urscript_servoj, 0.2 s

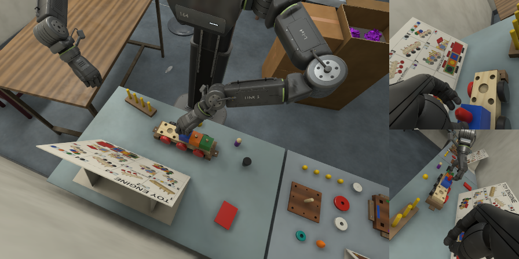R joints 74 74 -85 107 112 -56 -53, 452 -269 207, 0 0 -100, 26 97 0, 0, tips 9 40 101, 18 39 104, 6 37 57, -8 34 51, -18 33 46. L joints 81 48 -110 118 42 -40 47, 453 90 125, 1 1 -100, -71 71 0, 27, tips 13 -20 104, 20 -59 106, 5 -59 105, -9 -34 53, -18 -33 49. Torso joints 797. Base. Camera 780 215 801, -44 -12 -89, -38 92 6
servoj([1.2992, 1.2930, -1.4798, 1.8600, 1.9587, -0.9803, -0.9255]) # right
rq_move(255) # right
set_thumb([0.009, 0.040, 0.101]) # right
set_index([0.018, 0.039, 0.104]) # right
set_middle([0.006, 0.037, 0.057]) # right
set_ring([-0.008, 0.034, 0.051]) # right
set_little([-0.018, 0.033, 0.046]) # right
servoj([1.4144, 0.8382, -1.9227, 2.0670, 0.7352, -0.7051, 0.8198]) # left
rq_move(170) # left
set_thumb([0.013, -0.020, 0.104]) # left
set_index([0.020, -0.059, 0.106]) # left
set_middle([0.005, -0.059, 0.105]) # left
set_ring([-0.009, -0.034, 0.053]) # left
set_little([-0.018, -0.033, 0.049]) # left
set_torso([0.797])
set_base([0.000, 0.000, 0.0000])

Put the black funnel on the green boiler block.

set_thumb([0.010, 0.039, 0.101]) # right
set_index([0.018, 0.040, 0.105]) # right
set_little([-0.018, 0.034, 0.046]) # right
servoj([1.4564, 0.8503, -1.9164, 2.0873, 0.7924, -0.7213, 0.7948]) # left
rq_move(162) # left
set_thumb([0.013, -0.018, 0.104]) # left
set_index([0.020, -0.061, 0.106]) # left
set_middle([0.005, -0.061, 0.105]) # left
set_ring([-0.009, -0.034, 0.055]) # left
set_little([-0.017, -0.033, 0.050]) # left
set_base([0.000, 0.000, -0.0003])
